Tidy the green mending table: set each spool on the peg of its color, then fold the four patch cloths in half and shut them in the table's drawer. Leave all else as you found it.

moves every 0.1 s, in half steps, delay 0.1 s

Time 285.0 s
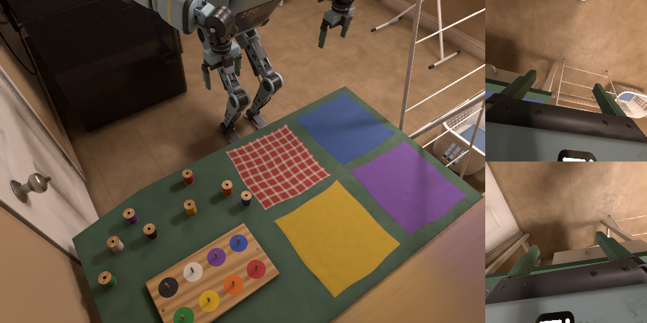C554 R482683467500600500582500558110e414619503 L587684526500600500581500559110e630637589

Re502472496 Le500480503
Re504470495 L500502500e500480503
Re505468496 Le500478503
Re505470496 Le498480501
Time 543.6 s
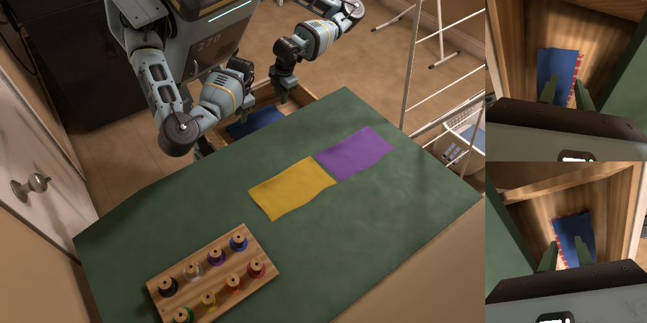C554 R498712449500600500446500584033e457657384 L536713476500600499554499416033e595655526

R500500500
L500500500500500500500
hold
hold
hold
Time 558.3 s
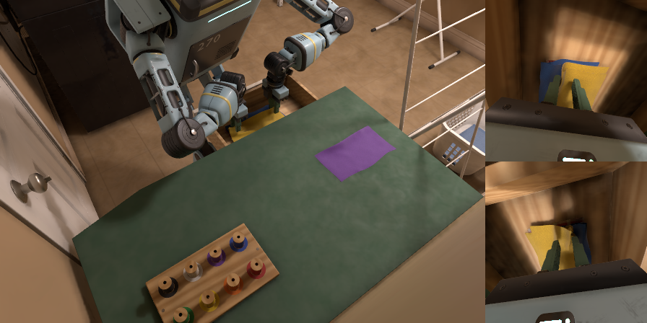C554 R493735458504600494445507583024e458671392 L532736485504600494555493417024e589669535

R498498504 L497498502
R494496509 L495496506
R491494512 L492494513
R490490513 L490490517
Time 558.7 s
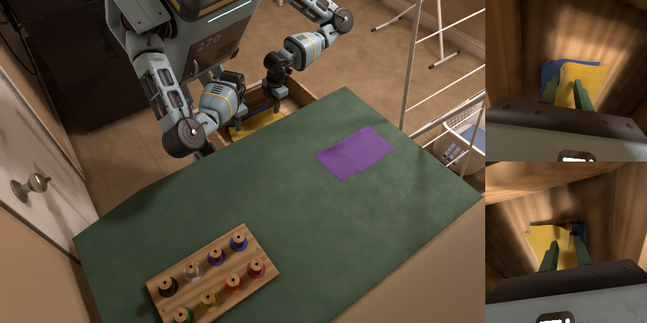C554 R493734459504600494445507583030e458671393 L531735485504600494555493417030e589669535

R491482514503500500500 L489482516501500502500
R492472513504500502500 L491472512504500502500
R493466510504500505500 L493466510504500502500
R500462500505500504500 L500462500505500504500
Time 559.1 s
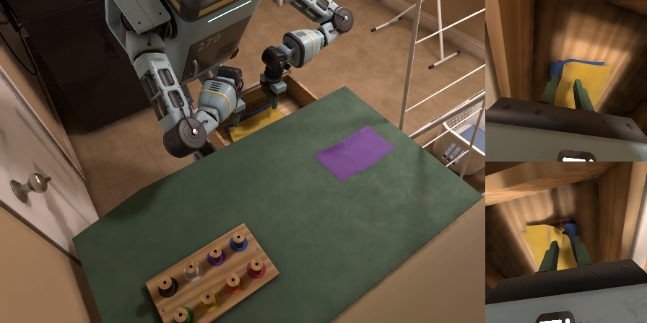C554 R491731461503600495445506583030e459671393 L529732489503600496555495417030e590669536

R515456476 L516454478e516468478
R527450457502500503503 L527448457504500502503
R533448450502500503500 L531448449504500502500
R535446451e496446468 L534446449
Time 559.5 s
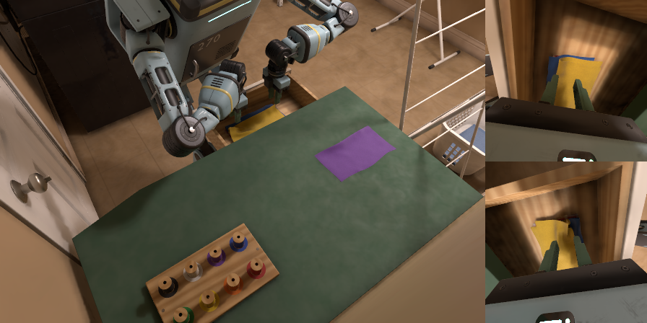C554 R493721457501600498444502583033e459665389 L532722484501600498555498417033e592663532

R535442451 L535442451501500502500
R531448459 L530448460
R516472478 L516470478
R505492494
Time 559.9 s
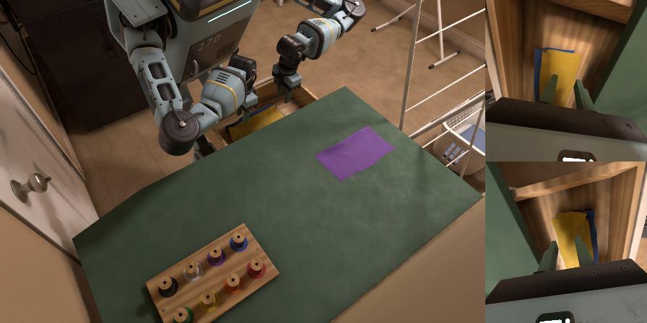C554 R500709447500600499444501583033e458655383 L539710474500600500555500417033e595655527

hold
hold
R515472481500500500504 L515472481499500498504
R533448460499500498506 L533446460499500498506
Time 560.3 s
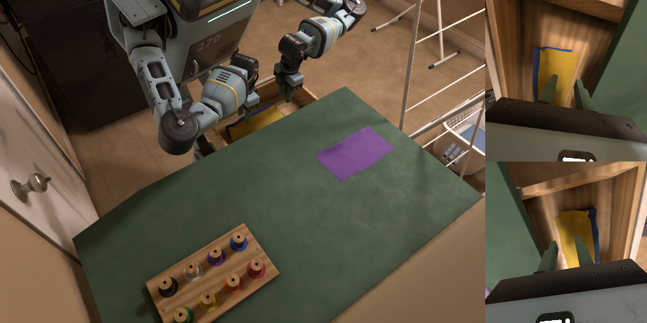C554 R501707446500600499444501583034e458654383 L540709473500600500555500417033e595655527

R549450453 L548448451
R561470454 L559468452500502500500
R572486456 L572486456
R579496458499502498504 L577496456497500500504e507480510
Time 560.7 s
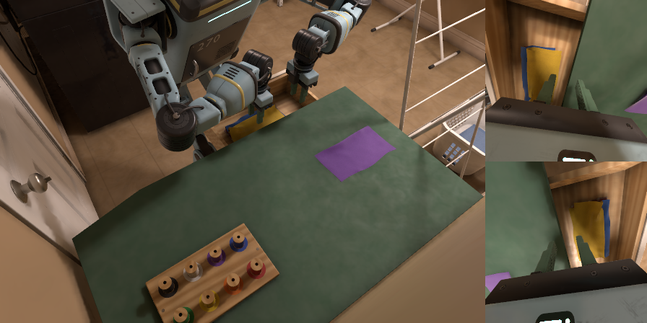C554 R512698436501600499445501583039e458647381 L551699463501600499555499416039e597648524

R583502457 L581500454e505482504
R583502457 L581500454e502486496
R582500456 L578502454500502500500
R582500456499502498503 L579502455500502500503
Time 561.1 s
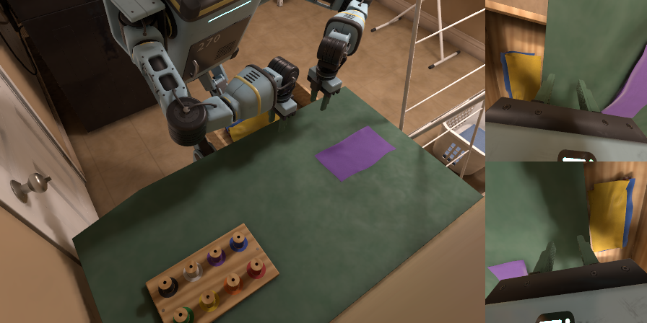C554 R530698427501600499445501584043e465645384 L568699453501600499555499416043e598645525

R582502456 L579500455
R581502458e546486528 L579500455
R583502457 L581500454
R582502456497500500503 L581500454499502498503
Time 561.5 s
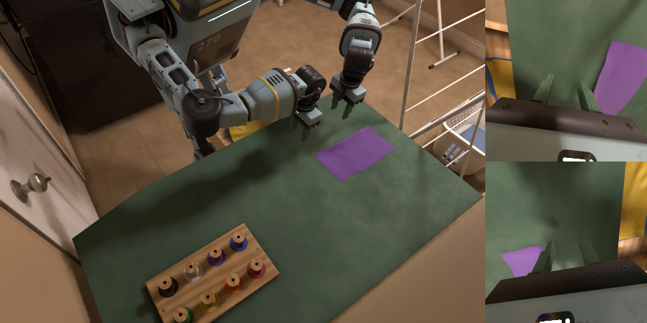C554 R547698418501600499446501584046e474643389 L586699444500600499554499416046e597643521

R580504457 L578502454
R579502458499502498500 L576502455
R566500465 L563500464
R549500475 L545500473
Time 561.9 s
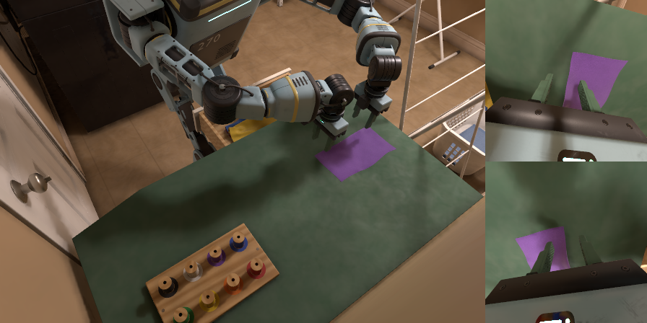C554 R564699408500600499447501585049e486641399 L603700434500600499553499415049e595642512

R526500488 L522500486
hold
hold
R500500500 L500500500499500498500
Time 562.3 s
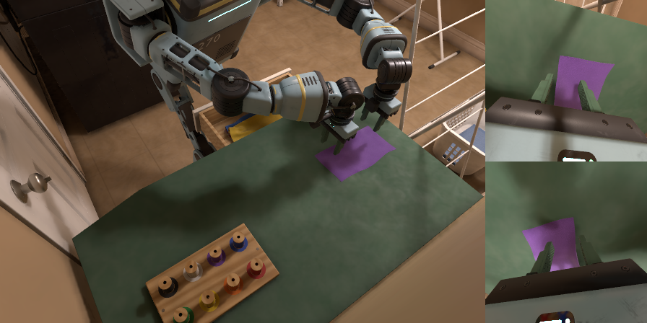C554 R569699406501600499447501585049e491640405 L607700432500600499553499415049e593642508

hold
R500502500 L500502500
R500510500 L500510500
R498522501 L498522501e500504500
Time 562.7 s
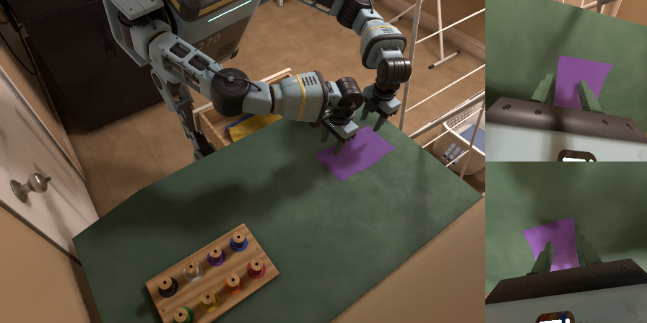C554 R569699406501600499447502585049e491640405 L607700432501600499553498415049e593642508

R498536501 L498536501e498510501
R498544501 L498542501e497516500
R498538501 L497538502
R498526501 L498528501
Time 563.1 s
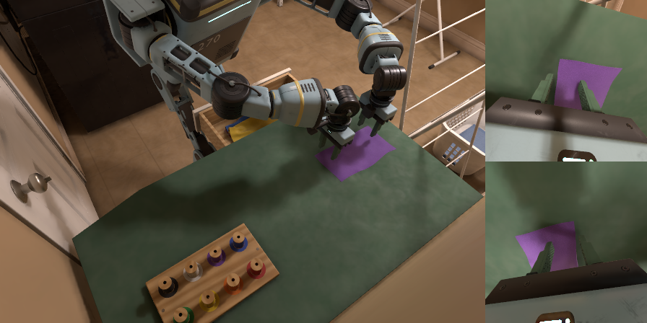C554 R568707406501600499447501585049e491643405 L606708432501600499553498415049e593644508

R500518500 L500518500
R500516500 L500516500
R500512500 L500512500
R500508500 L500508500
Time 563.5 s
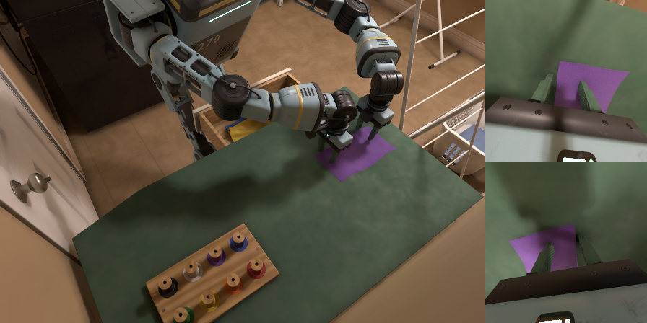C554 R568711406501600499447502585048e491646406 L606712432501600499553498415049e592646508

hold
hold
R502506499500500500496 L502508499501500502496
R502506496500500500492 L503508498500500500492
R504506495 L505508496
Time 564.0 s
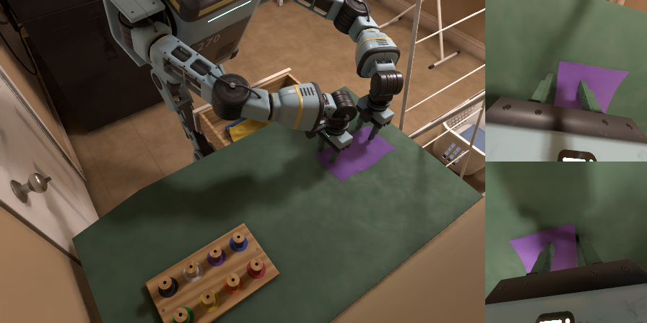C554 R568711406501600498447502585049e491646407 L606712432501600498553498415046e592646508

R505506494501500502494 L505508496501500502494
R504506492 L506508495
R504506492500500500496 L505508496501500502496
R506506491 L505508494
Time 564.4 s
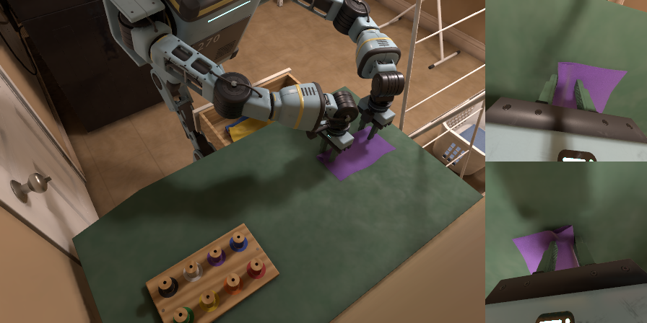C554 R569711406500600498447502585035e492646408 L607712432501600498553498415035e591646507

R504506492500500500495 L504508495500500500495
R504506492 L505508494
R504506492501500502495 L505508496501500502496
L505508494
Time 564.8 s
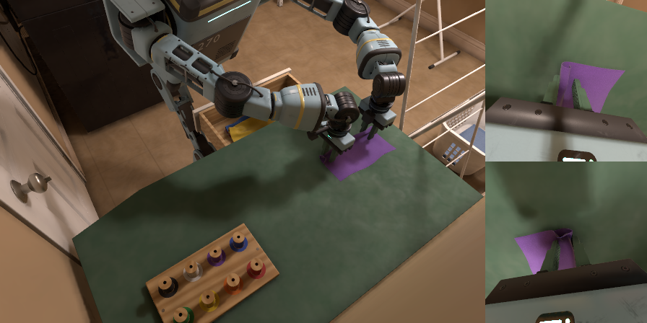C554 R570711405501600498447502585025e493646408 L607712431501600498553498415025e591646506

R504508492500500500496 L506508495500500500495
R506508491 L505508494
R506508491500500500494 L506508495500500500494
R504508489 L507508492
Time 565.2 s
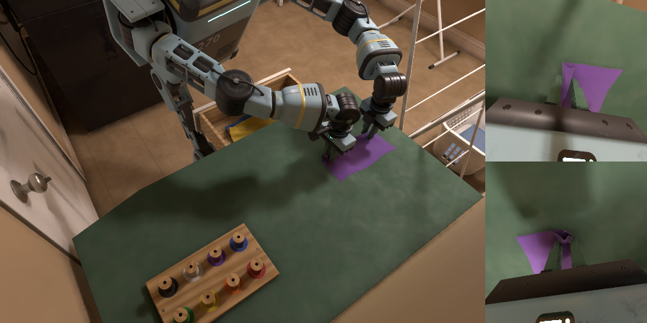C554 R570711404501600498447502584017e494645410 L608712430501600498553498415017e590646505

R503508490500500500496 L510508493500500500495
R504508489 L510508493
R504508489 L508508494502500499495
R504508489500502500500 L508508494500500500495
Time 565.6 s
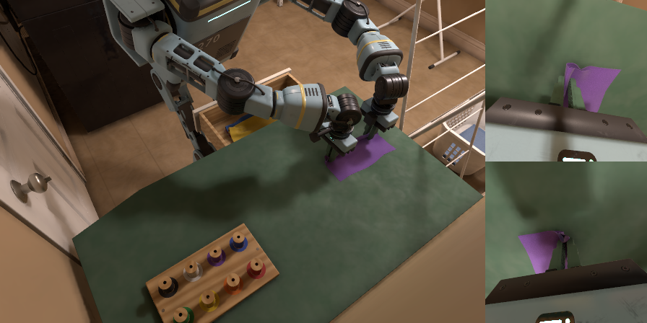C554 R571711403501600499446502584006e495645411 L608712429501600498553498415010e590646503

R503508490500502500495
R501508492
hold
hold
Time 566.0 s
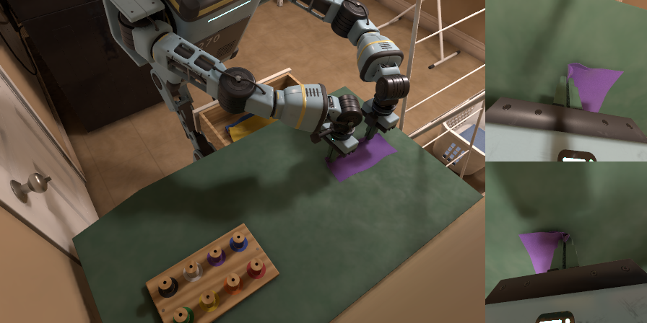C554 R571710402501600499447502585002e495645412 L609712428500600498553498415002e589646502

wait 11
R499506496 L506504498
R499502496 L506502501502500499500
R498496497500500503500 L504496502
R497490500 L502488503
R496484501501500502500 L500482503501500502500
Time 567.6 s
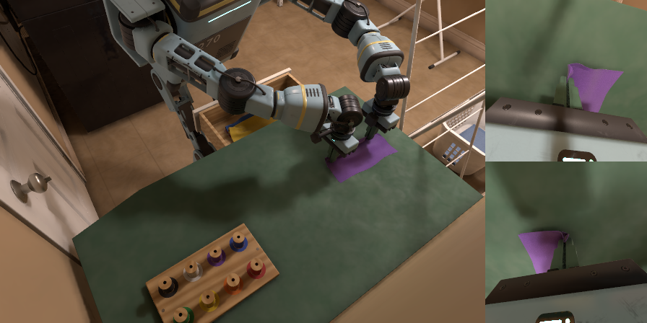C554 R571710402501600499447501585002e495645411 L609711428501600499553499415002e589646502

R496480501 L498478504
R493470500501500502500e494480485 L495468504
R490460503e490474477 L492460503
R488454504 L491454504
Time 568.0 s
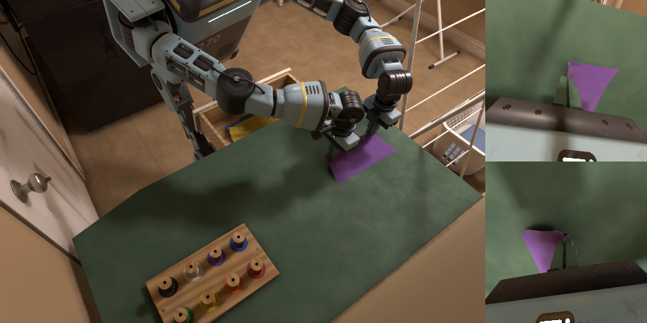C554 R571705402500600500447500585002e494642409 L608706428500600499553500415002e590644503

R485454504 L486456505
R478452507 L479452509
R470452510 L471452512
R466454511 L467452513e511474514
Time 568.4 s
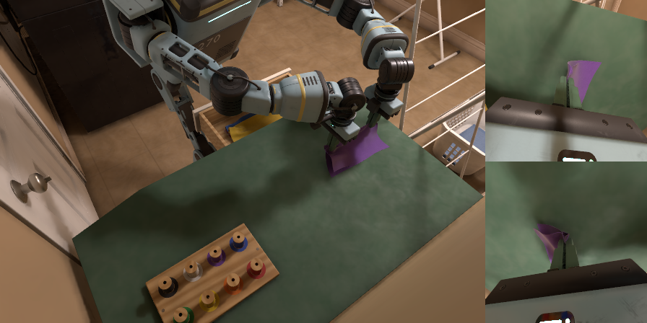C554 R567695403500600500447500585002e490637402 L605696430500600499553499415002e592640506

R464454512 L465454514
R458462517 L459462519
R448474524 L451474527
R441486532501500502500 L443486534
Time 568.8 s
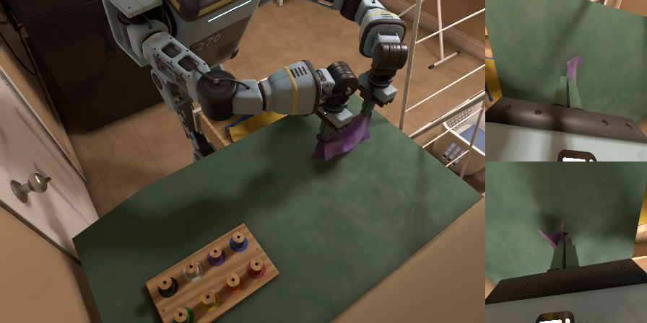C554 R560685406501600499446501584002e483634395 L598686433500600499553499415002e595635510

R435496537e459502466 L437496540503498500500
R430500540 L433500544
R430498540 L433500544
R430498540 L434498542e507500522
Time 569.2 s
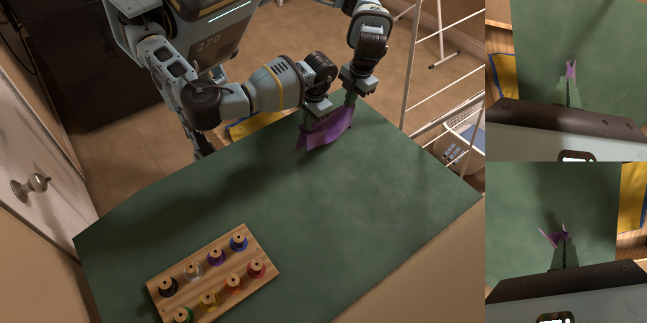C554 R546683414501600499447501585002e474635387 L584684440500600500554499416002e597636516

R433500541 L434500542e505500519
R433500541 L434500542e504502515
R430500540502498503500 L433500544
R430500540 L433500544
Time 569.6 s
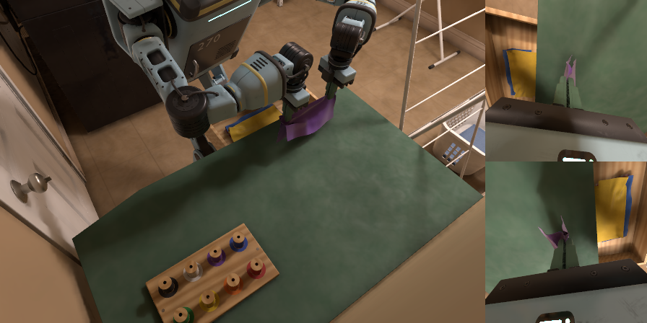C554 R532682423501600499447501584002e467636383 L570683449501600499554499416002e598637520

R433498538 L437500543
R439506536 L442508539
R444516532 L447516535
R446520531e484510495 L450520533
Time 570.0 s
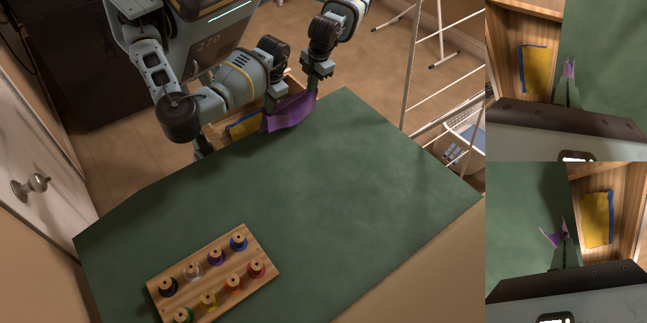C554 R518682431501600500446500584002e461638380 L556684457500600499554499416002e598638521

R449520529e486508495 L454520532
R460516523 L462516526
R470514517 L473514521
R483508508 L487508510
